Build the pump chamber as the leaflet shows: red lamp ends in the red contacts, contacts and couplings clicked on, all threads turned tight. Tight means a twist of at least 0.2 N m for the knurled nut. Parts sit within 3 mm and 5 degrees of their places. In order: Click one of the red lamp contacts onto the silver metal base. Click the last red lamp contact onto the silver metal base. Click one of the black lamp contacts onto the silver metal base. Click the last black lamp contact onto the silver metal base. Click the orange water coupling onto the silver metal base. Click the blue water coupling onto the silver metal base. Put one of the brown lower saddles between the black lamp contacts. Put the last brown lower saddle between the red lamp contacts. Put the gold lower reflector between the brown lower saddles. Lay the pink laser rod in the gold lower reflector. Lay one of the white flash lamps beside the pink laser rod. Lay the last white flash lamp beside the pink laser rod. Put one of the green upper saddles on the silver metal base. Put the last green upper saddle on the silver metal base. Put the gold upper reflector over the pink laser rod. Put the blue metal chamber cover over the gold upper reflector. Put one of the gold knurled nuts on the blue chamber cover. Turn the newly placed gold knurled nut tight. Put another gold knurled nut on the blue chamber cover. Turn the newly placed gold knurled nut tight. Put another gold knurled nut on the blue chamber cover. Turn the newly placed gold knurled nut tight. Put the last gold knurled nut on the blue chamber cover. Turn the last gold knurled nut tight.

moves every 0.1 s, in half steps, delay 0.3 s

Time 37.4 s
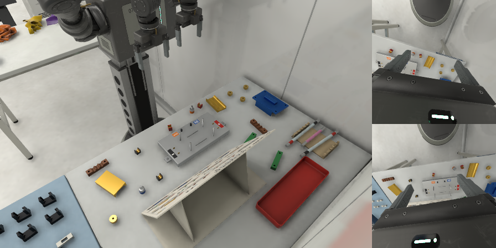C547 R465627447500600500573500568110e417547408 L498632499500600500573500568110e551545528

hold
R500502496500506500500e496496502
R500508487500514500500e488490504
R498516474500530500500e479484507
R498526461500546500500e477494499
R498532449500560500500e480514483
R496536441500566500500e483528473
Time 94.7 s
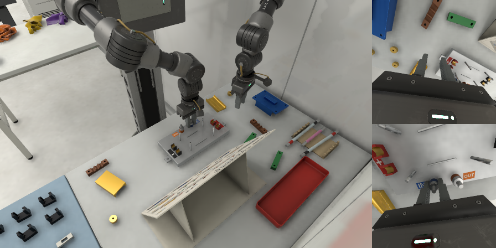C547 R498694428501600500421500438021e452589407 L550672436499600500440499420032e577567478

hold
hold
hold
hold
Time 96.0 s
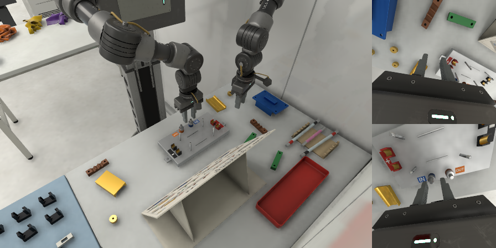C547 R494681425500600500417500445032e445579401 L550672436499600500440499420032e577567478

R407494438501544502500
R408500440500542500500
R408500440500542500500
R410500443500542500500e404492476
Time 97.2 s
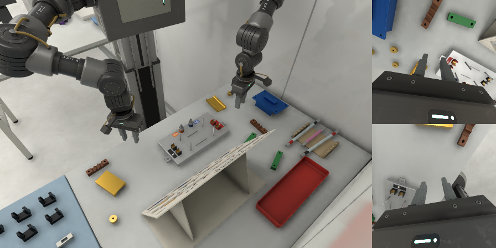C547 R436676390500600500406500534038e381575384 L550672436499600500440499420032e577567478

R418546464500542500500
R433558472498536501500
R450558478498528501500
R471544488500516500500
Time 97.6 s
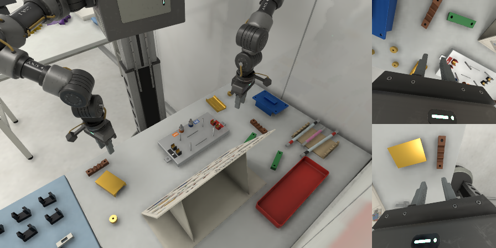C547 R416680381500600500421500562038e364578387 L550672436499600500440499420032e577567478

R489526497500506500500
R497512499
R500504500
hold
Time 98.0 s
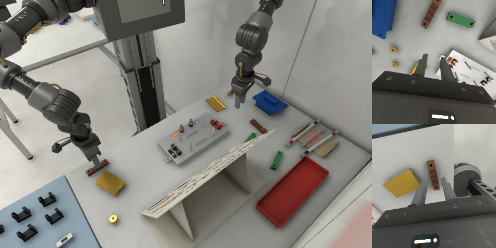C547 R406691377500600501433500574038e360584389 L550672436499600500440499420032e577567478

hold
R500506500
R500516500500502500500
R501528502
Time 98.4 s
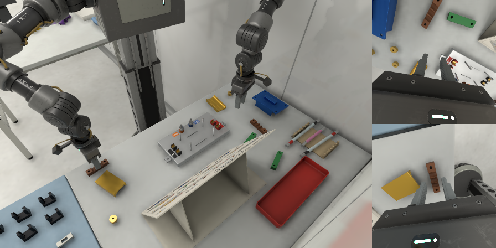C547 R406692377500600500434500575038e360584389 L550672436499600500440499420032e577567478

R501532502
R500526500
R500516500499500498462
R500508500
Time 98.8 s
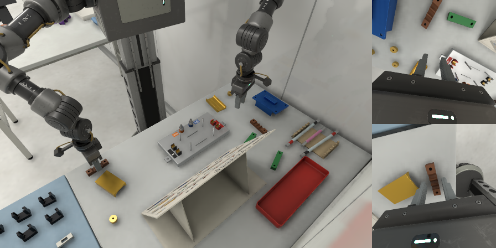C547 R406697377500600500434499575038e361588389 L550672436499600500440499420032e577568478

hold
hold
hold
hold
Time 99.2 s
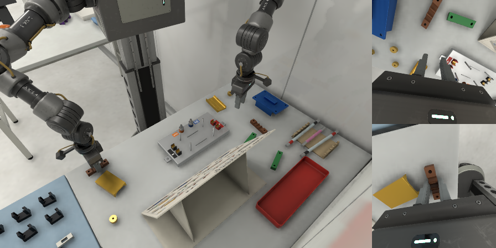C547 R406699377500600500434500575020e361589389 L550672436499600500440499420032e577567478

R500500500
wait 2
R501492502
R504480503500498500500
R518468504500490500500e510474493
R539462509501480502500
R566464518501468502500
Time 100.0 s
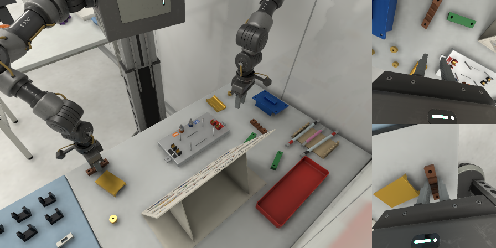C547 R407697377500600500434500575020e361588389 L550672436499600500440499420032e577568478

R587472525500458500500
R597478526500450500500
R600478527500448500500
R601478526500450500500
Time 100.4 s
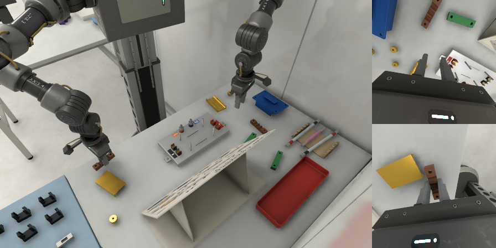C547 R419690381500600500419500559020e371584386 L550672436499600500440499420032e577568478

R600478527500450500500e598482494
R602478528500448500500e601480499
R604476527500450500500e602482506
R604478527500448500500e603484512
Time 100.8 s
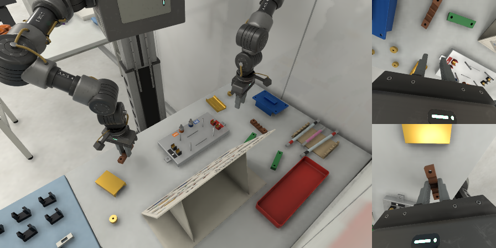C547 R441686386500600500403500524020e391581384 L550672436499600500440500420032e577567478

R599478525500450500500
R600478527499450498500
R600478527499450498500
R599478525500450500500
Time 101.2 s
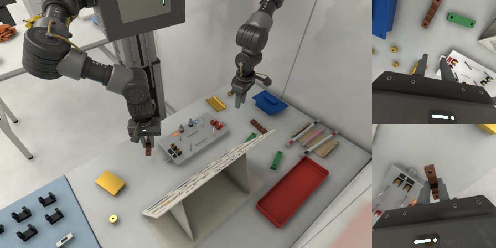C547 R463681392500600500401500486020e413578386 L550672436499600500440499420032e577567478

R594480525500452500500
R581490521499460498500
R557502515499470498500
R531510508500484500500
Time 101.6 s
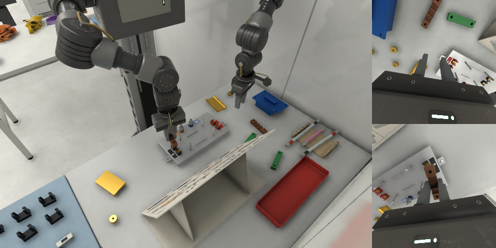C547 R484677398500600500413500451020e433575393 L550672436499600500440499420032e577567478

R513512502500494500500
R501508502
hold
hold
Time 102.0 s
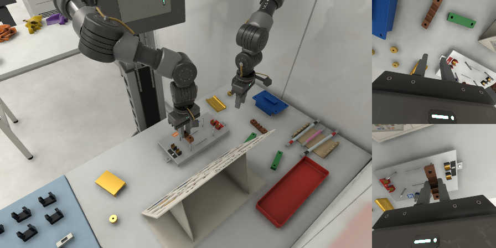C547 R493678400500600500421500439020e441576397 L550672436499600500440499420032e577567478

hold
R500504500
R499510498
R498514501500498500500
R498520501
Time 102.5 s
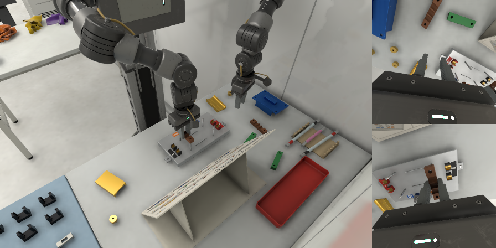C547 R492679400500600500421500439020e441577397 L550672436499600500440499420032e577567478

R500532500
R500544500e509524509
R500548500e512530510
R500548500
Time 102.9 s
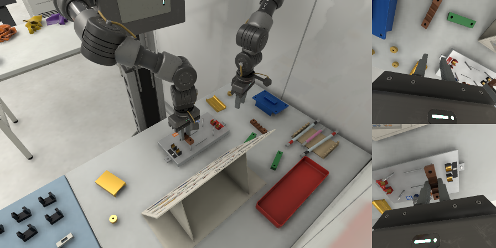C547 R492683400500600500421500438020e441580398 L550672436499600500440499420032e577567478

R500534500
R500518500
R500506500
hold
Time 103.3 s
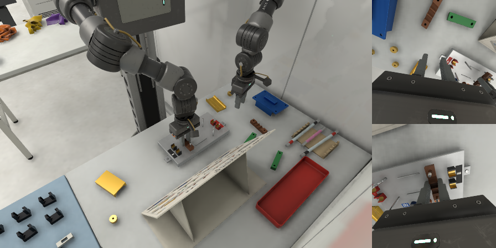C547 R492692400500600500421500438020e443586400 L550672436499600500440499420032e577568478

hold
R500502500503500501513
R500500500
hold
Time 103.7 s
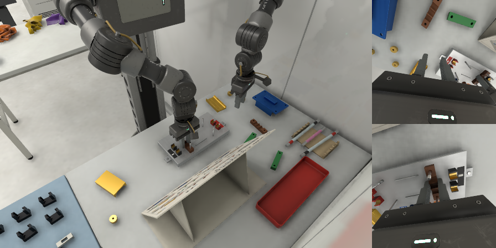C547 R492693400500600499421500438020e443587400 L550672436499600500440499420032e577568478

R500498500
R498498501
hold
hold
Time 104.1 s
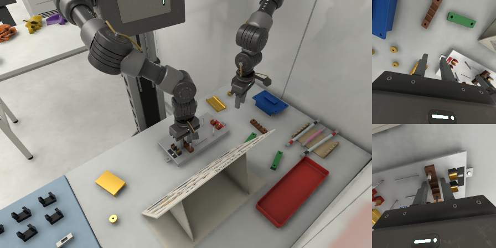C547 R492694400500600500421500438033e443587400 L550672436499600500440499420032e577568478

hold
hold
R500490500 L511506494500504500506
R498476501 L527516486500510500500
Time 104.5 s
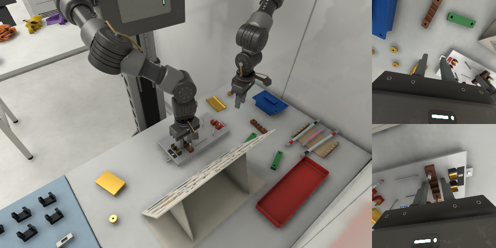C547 R492693400500600500421500438033e443587400 L550672436499600500440499420032e577568478

R490454503500496500500 L548530475500520500500
R480434506500490500500 L567540463500528500500e496536493
R466424513500484500500 L578548459499532498500e491544491
R451428519501480502500 L580550458499532498500e485552485
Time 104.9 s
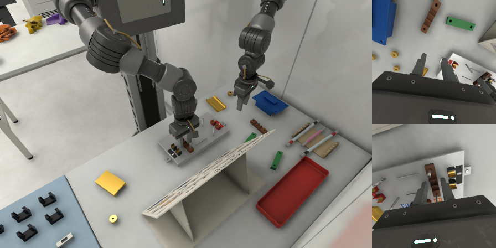C547 R491688400500600500422500437033e441583398 L556676433499600500434499425038e577570478

R433446523501478502500 L569548464499528498500e482556482
R418468529500478500500 L555546471499524498500e479558482
R411488533500478500500 L531536482499514498500e483544489
R410496531501480502500 L512526492499506498500
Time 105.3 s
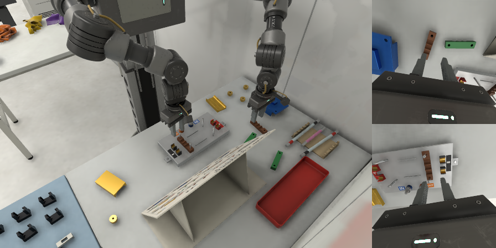C547 R481674404500600500432500427033e432570393 L572686425499600500419500442038e574581475

R432500524501484502500 L503512496
R456500516501490502500
R479500511
L501500502
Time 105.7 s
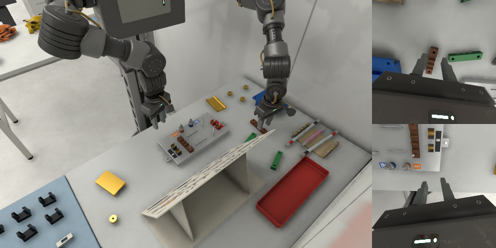C547 R464672410500600499443500418033e420567388 L576692422500600500415500448038e571587473

R500500500
hold
L500500500
L500506500
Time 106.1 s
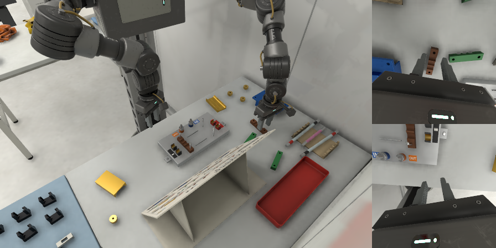C547 R462672411499600500444499417033e418567388 L577692422500600500415500448038e571587473

L501516502501500502500
L501526502
L503532501
L501526502
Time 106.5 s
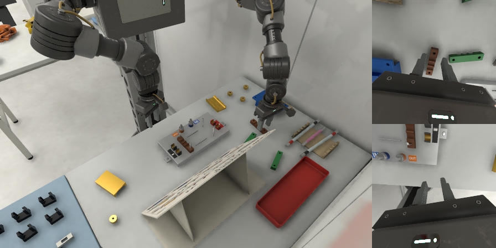C547 R461672411499600500444500417033e418567388 L577693422500600500415500448038e571588473

L500516500498500501462
L500508500
hold
L500500500
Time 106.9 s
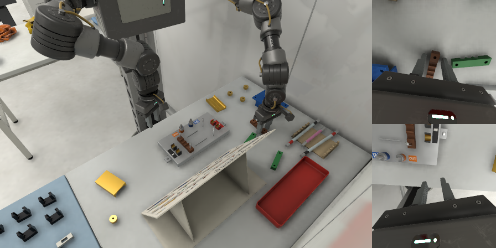C547 R461672411499600500444500417033e418567388 L577699422499600500415500448038e569593472

hold
hold
hold
hold
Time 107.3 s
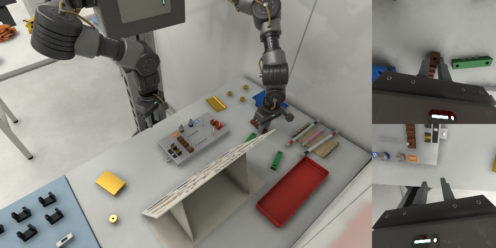C547 R461672411499600500444500417033e418567388 L577699422499600500415499448020e569593472

L498490501
L496478500
L478464498500498500500
L456456494502496499500
L428456488502496499500
L406462488500496500500
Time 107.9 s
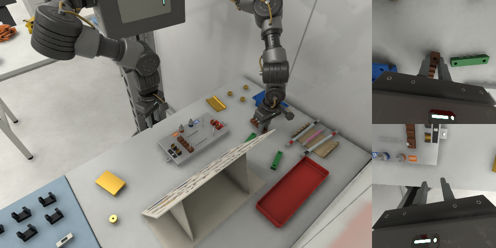C547 R462672411499600500444500417033e418567388 L575695422499600500415499447019e571590473

L396464486500494500500
L396466486500494500500
L397466484501494502500
L400468485501494502500
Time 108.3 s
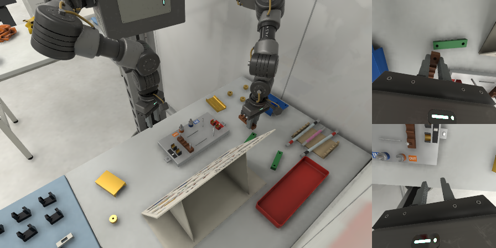C547 R461672411499600500444500417033e418567388 L557687420500600500417500444019e569584470

L398468485500494500500e454480463
L399470487502496499500
L412478487500496500500
L435492491501496502500
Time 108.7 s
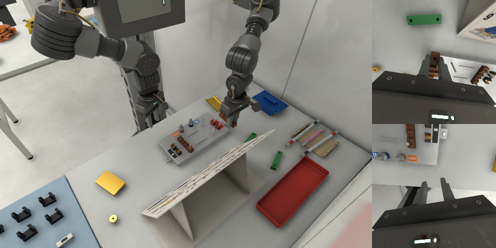C547 R461672411499600500444499417033e418567388 L535680416500600500420500440019e561581463

L464506496
L486512498
L497508499
hold
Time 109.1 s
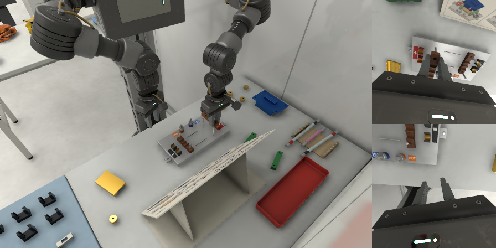C547 R461672411499600500444500417033e418567388 L520678414500600500421500438019e552581458

hold
hold
hold
L503504501499498498500
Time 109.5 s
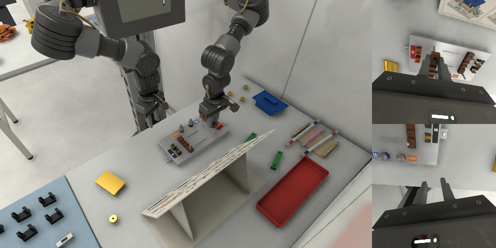C547 R461672411499600500444500417033e418567388 L520679414499600500421500438019e552581458

L503510501
L501514502
L500518500
L500532500
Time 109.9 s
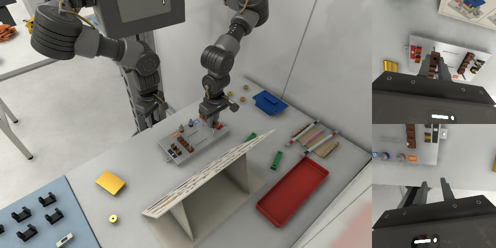C547 R461672411499600500444500417033e418567388 L520680414500600500422500438019e552582458

L500544500
L500548500
L502546499
L500534500
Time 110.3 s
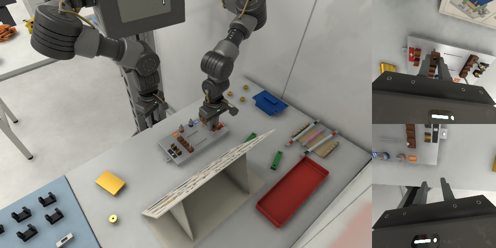C547 R461672411499600500444499417033e418567388 L520686414500600500422500438019e550587457

L498520501
hold
L500502500
hold
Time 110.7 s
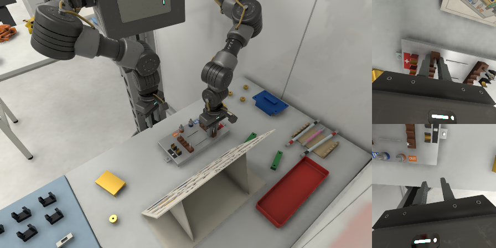C547 R461672411499600500444500417033e418567388 L521694414500600500422500438020e548592457

hold
L500500500499500498513
hold
hold
hold
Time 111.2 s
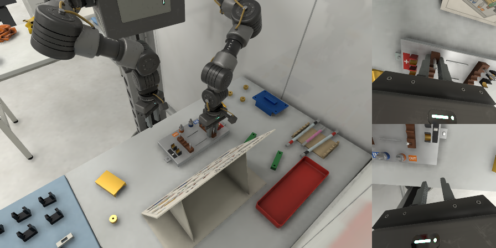C547 R461672411499600500444499417033e418567388 L520694414500600500422500438020e548592457

hold
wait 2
L500490500
L500480500
L502464499
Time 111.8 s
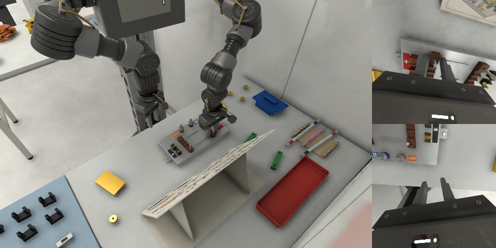C547 R461672411499600500444500417033e418567388 L520694414501600500422500438032e548592457

L504452498500504500500
L513448491500516500500
L523450484501530502537
L534458474501540502500
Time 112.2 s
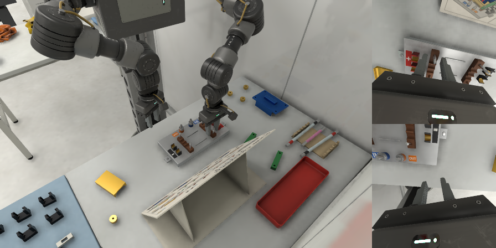C547 R461672411499600500444500417033e418567388 L521687414501600499421500439032e550587458

L536468470501546502500
L529478478500538500500
L519486485500524500500
hold
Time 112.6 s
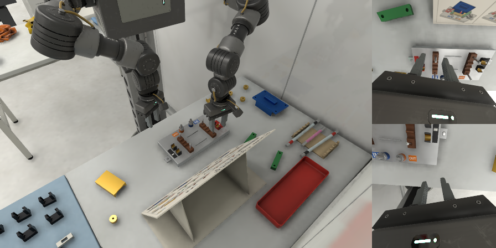C547 R461672411499600500444499417033e418567388 L527678409500600500407499463057e551579457

L501496497500504500500
L500498500
hold
B500500501
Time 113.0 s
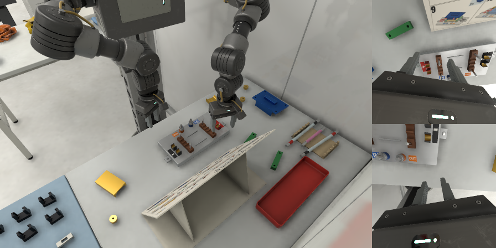C547 R461672411499600500444500417033e418567388 L530676407499600500404499473069e551577457

B500500510
B500500527
R503500501 L504500503 B500500544
R506500503500498500500 B500500556
B500500560
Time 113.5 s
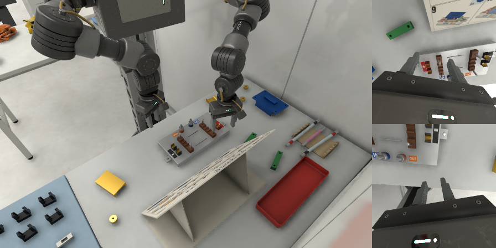C547 R463672411500600500446500416033e423567387 L532676409500600500404500472069e553577461

L504500503500498500500 B500500556
B500500545
L495498498 B500500528
B498500511
